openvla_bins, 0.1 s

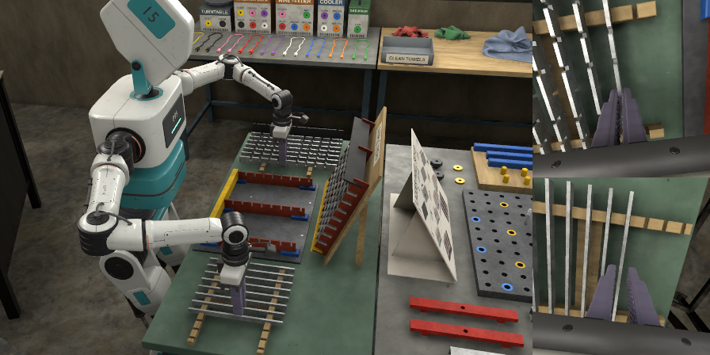R -69 335 1372, 2 84 54, -22 53 -82, 18. L 64 -60 2027, 3 84 54, -21 53 -82, 5. Base. Camera 1082, -2 -84 -54

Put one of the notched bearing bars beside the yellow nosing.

128 128 128 128 128 128 35 128 117 121 128 128 128 0 128 128 128
